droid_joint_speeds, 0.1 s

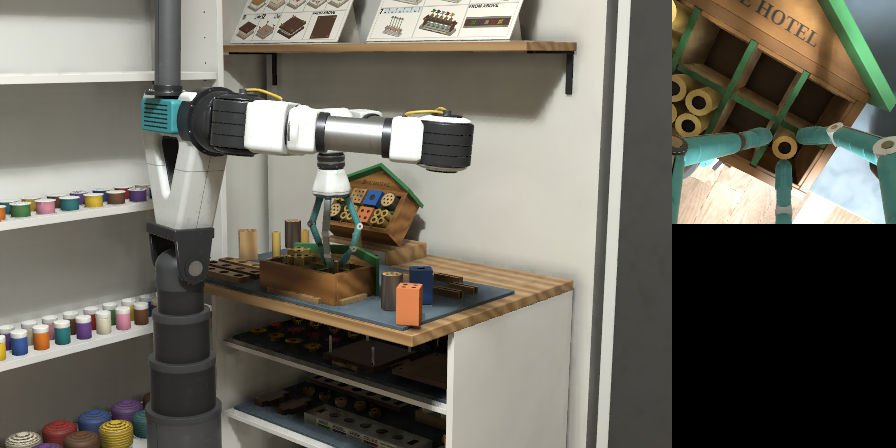R joints 86 54 -86 138 -95 91 -16, 300 -142 932, 3 1 -100, 16 -99 0, 26, tips 0 -19 199, 17 10 199, -17 9 199. Torso joints 356. Base. Camera -899 -1743 1370, 59 79 -18, 80 -60 0

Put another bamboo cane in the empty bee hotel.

[0.18, -0.40, 0.15, -0.18, 0.28, 0.16, 0.22, 0.84, 0.000, 0.000, 0.000, 0.000, 0.000, 0.000, 0.000, 0.000, 0.000, 0.000, 0.000, 0.000, 0.00]
